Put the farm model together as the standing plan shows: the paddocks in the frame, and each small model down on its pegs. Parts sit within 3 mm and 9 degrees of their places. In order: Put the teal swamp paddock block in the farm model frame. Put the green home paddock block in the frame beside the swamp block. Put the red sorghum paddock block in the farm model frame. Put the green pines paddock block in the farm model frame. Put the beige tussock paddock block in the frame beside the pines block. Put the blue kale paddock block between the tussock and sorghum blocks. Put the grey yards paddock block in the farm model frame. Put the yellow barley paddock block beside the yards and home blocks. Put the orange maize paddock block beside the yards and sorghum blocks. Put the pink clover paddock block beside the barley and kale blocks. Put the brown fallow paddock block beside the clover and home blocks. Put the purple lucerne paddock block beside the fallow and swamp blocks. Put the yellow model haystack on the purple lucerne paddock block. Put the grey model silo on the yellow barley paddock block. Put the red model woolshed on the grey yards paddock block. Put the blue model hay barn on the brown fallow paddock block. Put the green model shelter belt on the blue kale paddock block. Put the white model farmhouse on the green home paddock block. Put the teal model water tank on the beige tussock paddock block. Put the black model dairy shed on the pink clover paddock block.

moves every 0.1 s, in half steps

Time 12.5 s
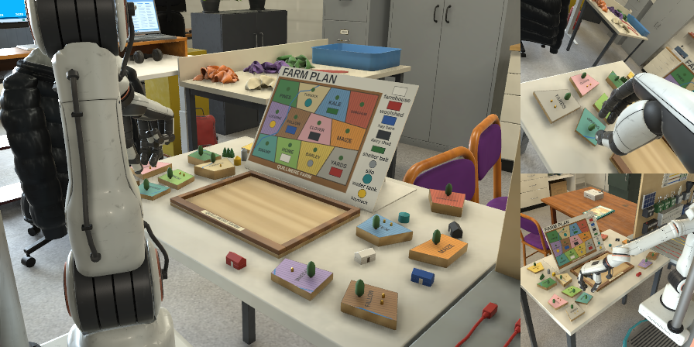C521 R429597532503600508539492592023t521544677i534589678m509589678r486557594l470555585e450506398

R499500504500550497500
R497500503498550499500
R497500503497548497500
R500500503497548497500
R500502503498550499500
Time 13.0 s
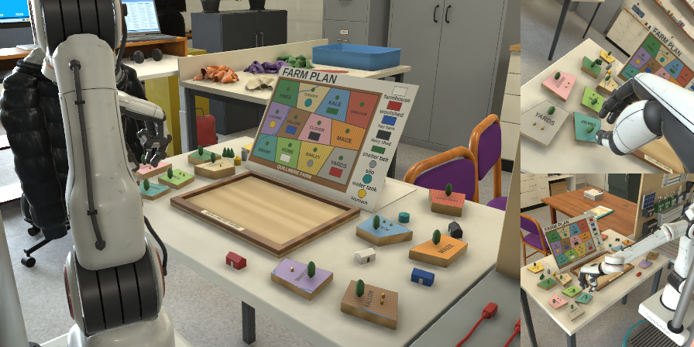C521 R429597533506600506573491567023t521544677i534589678m509589678r486557594l470555585e445507411

R499502504498550499500
R499502504496550499500
R497502503496548499500
R497502503497548500500
R500504503497548500500
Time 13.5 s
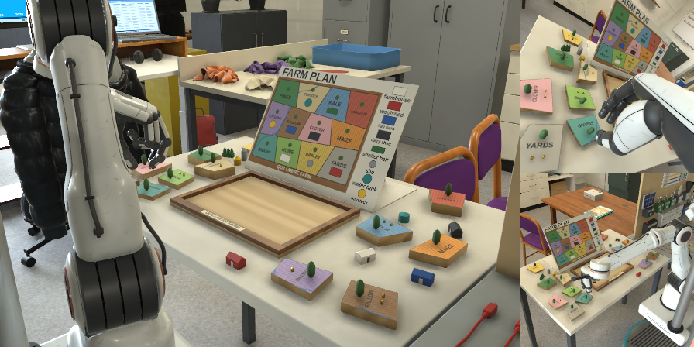C521 R429597534508600502597492522023t521544677i534589678m509589678r486557594l470555585e437511427

R500504503498544499500
R500506503498538499500
R502508501497526500500
R500510500497516500500
hold
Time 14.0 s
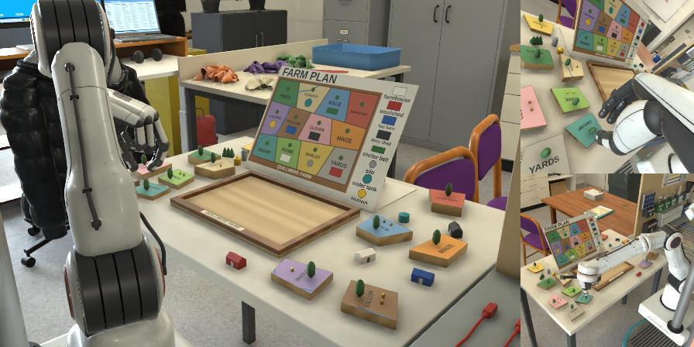C521 R429599535509600500600491496023t521544677i534589678m509589678r486557594l470555585e433516438

R501500498
hold
hold
R502516501
R502532504500502500500
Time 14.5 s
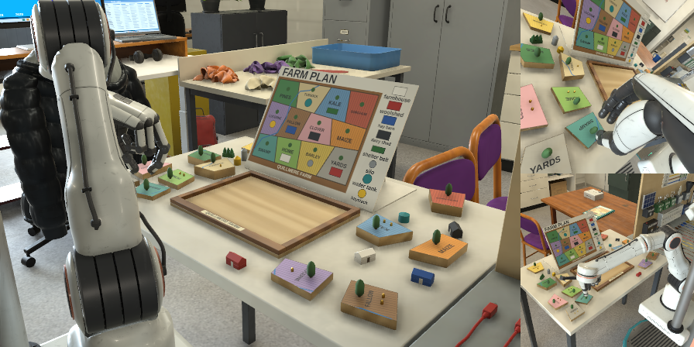C521 R429602535509600499600491496023t521544677i534589678m509589678r486557594l470555585e432517439

R502542501
R501540498
R501532498
R500524497
hold
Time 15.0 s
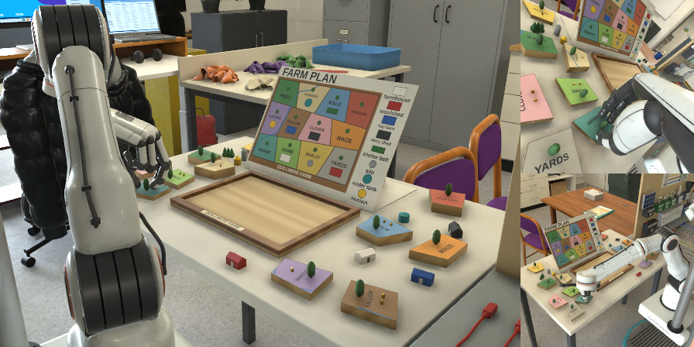C521 R429611535509600499599491495023t521544677i534589678m509589678r486557594l470555585e431519442

R501500498
hold
hold
Rt500503500i500496500m500497500
Rt500505500i500494500m500495500
Rt500505500i500494500m500495500
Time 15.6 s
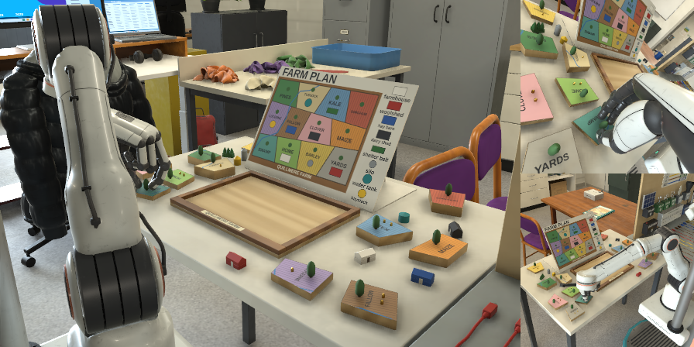C521 R429611535509600499600491495016t521548677i534584678m509585678r486557594l470555585e431519442

Rt500505500i500494500m500495500
Rt500504500i500494500m500495500
Rt500504500i500494500m500495500
Rt500505500i500493500m500495500
Rt500499500i500499499m500495500
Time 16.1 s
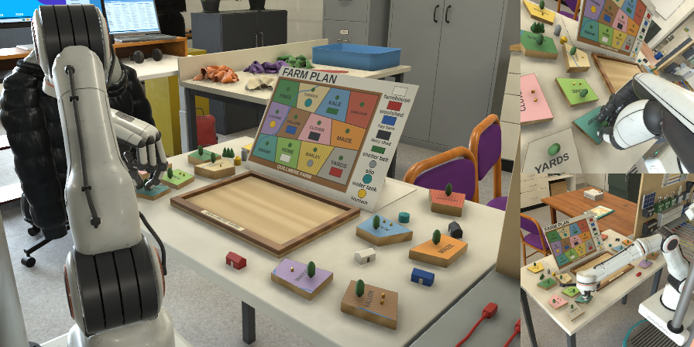C521 R429611535509600499600491495005t521552677i534578679m509578678r486557594l470555585e431519442

Rt500502499i499496498m500499499
Rt501507498i499495498m500499498r500500499l500500499
Rt501512497i499494499m500498498r500500496l501500496
Rt501509498i499495499l501501496
R501494498r500500496l501501496
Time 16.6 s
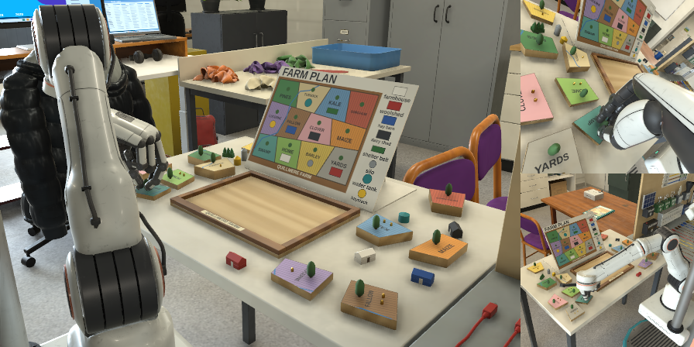C521 R429611535509600499600491495002t521553677i534576679m509578678r486557590l470556581e431519442

R501472498501498498500r500500496l501501496
R503448497500494500500t502508498r500500496
R511442493500478500500r500501496l501501497
R521448491500460500500r500501496l500501497
R523462488500452500500i498495498r500501496l500501497
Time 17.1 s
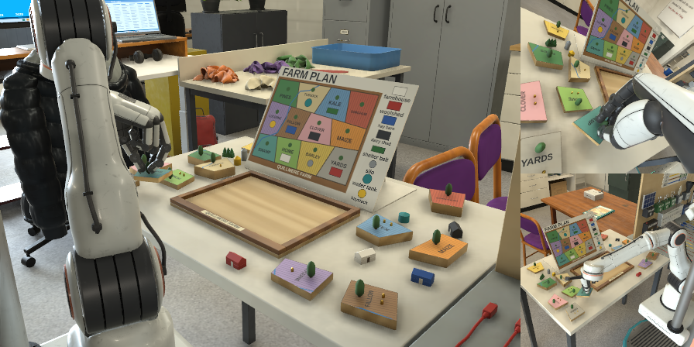C521 R432599534509600501598491517002t521553677i534576679m509578678r486558584l470558575e435514433

R523476488502450501500t502509497i498494498m500496498r499501496l500501497
R523488488503450500500t502510497m500495498
R523492488503450500500r499502498l500501498
R524496487502450501500l500501499
R526496488502450501500r500502499
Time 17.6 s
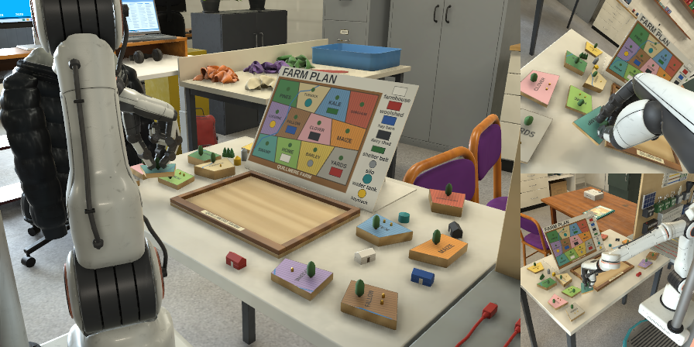C521 R437596532507600504582492557002t521553677i534576679m509578678r486559580l469559573e445507413

R525496489503448500500
R525498489503448500500
R526498488502450501500
R526498488502452501500
R523498488503452503500
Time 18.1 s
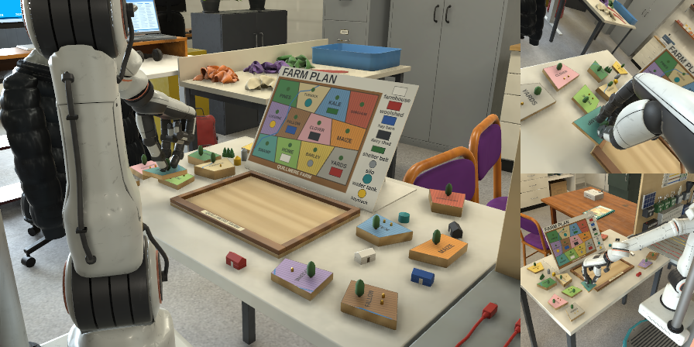C521 R444596529504600506541492591002t521553677i534576679m509577678r486560580l469559572e451506396

R523498488503454503500
R521496491502460501500
R519498493502466501500
R518498494502472501500
R518498494502472501500
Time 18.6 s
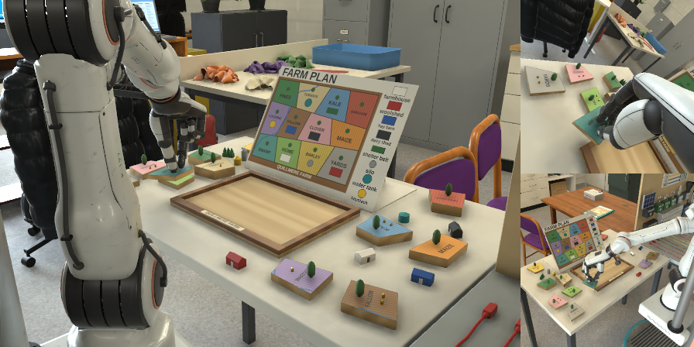C521 R449596527502600508508492599002t521553677i534576679m509577678r486560580l469559572e450507389

R516498493502470501500
R516498493502470501500
R515498494500472503500
R518500494500468503500
R519500493500466500500
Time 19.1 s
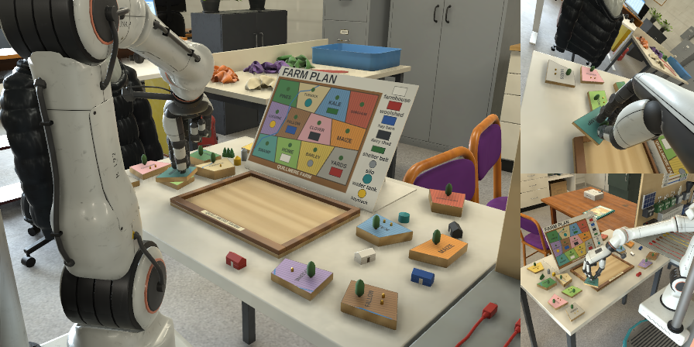C521 R453596526499600508478492597002t521553677i534576679m509577678r486560580l469559572e448506391

R519498493500464500500
R522498493499456502500
R525498492500452503500
R528500492500450503500
R526502491499448502500
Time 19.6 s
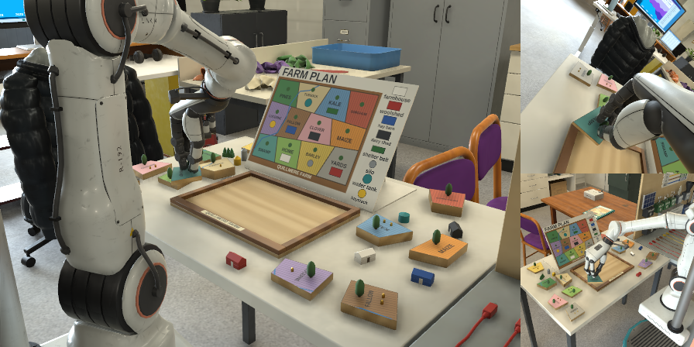C521 R459596524495600508439491578002t521553677i534576679m509577678r486560580l469559572e450506402

R526504491497448500500
R526504491497450500500
R526508491497450500500
R526514491497450500500
R523522491496454499500
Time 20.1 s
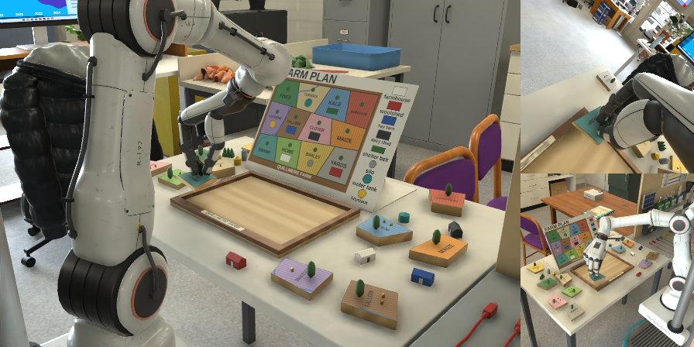C521 R466598522492600505409491541002t521553677i534576679m509577678r486560580l469559572e459508418

R521526491496462499500
R512530495496476499500
R507530495497488500500
R501518496497496500500
hold
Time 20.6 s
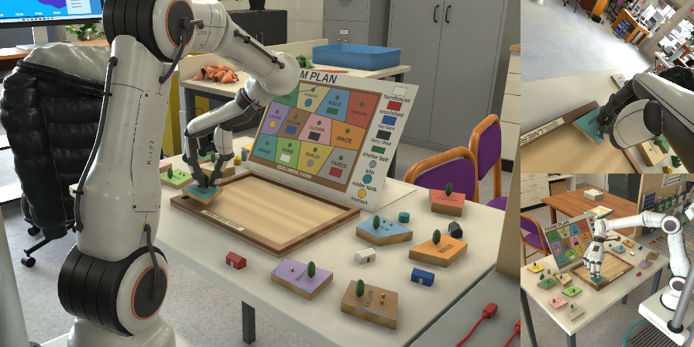C521 R468605521492600502404492526002t521553677i534576679m509577678r486560580l469559572e463511427

hold
hold
hold
R501500496496502502500
R501502493495504503500
R502506494497502503500
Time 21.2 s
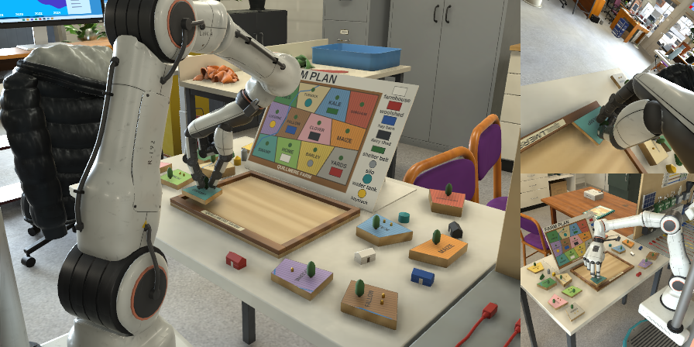C521 R468605520491600500405491528002t521553677i534576679m509577678r486560580l469559572e464512428

R501506496
R500506497
R498506499
R497506497
R497506497
